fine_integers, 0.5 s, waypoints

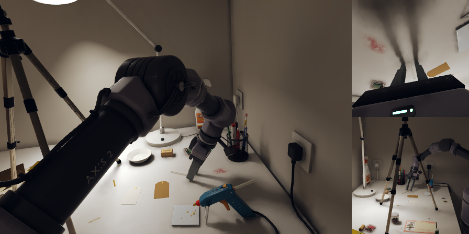R 592 220 18, -11 41 -91, -97 -26 0, 29. Camera 111 -221 480, 66 67 -35, 67 -73 -12
59163,22041,1843,-22434,17258,4992,2933

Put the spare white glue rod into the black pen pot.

59233,21998,1683,-22432,17261,4975,33
